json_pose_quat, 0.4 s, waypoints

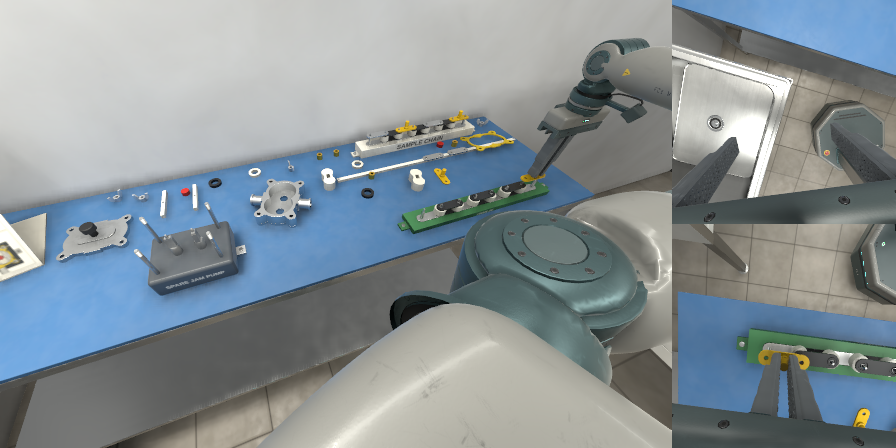R 144 -828 80, 0 0 -100, 43 90 0, 10. L 451 473 307, 0 0 -100, 0 -100 0, 128. Base. Head -44 49. Camera 107 -55 527, 46 -45 -76, -70 -72 0
{"right": {"position": [0.144, -0.828, 0.080], "rotation": [0.001, -0.219, -0.976, 0.000], "gripper": 0.010}, "left": {"position": [0.451, 0.473, 0.307], "rotation": [0.000, 1.000, 0.001, -0.001], "gripper": 0.128}, "base": [0.000, 0.000, 0.000], "head": [-0.773, 0.863]}

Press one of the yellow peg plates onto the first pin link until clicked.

{"right": {"position": [0.144, -0.828, 0.071], "rotation": [-0.001, -0.216, -0.976, 0.000], "gripper": 0.000}, "left": {"position": [0.451, 0.474, 0.307], "rotation": [0.001, 1.000, 0.001, 0.000]}, "base": [-0.001, 0.000, 0.000], "head": [-0.770, 0.863]}
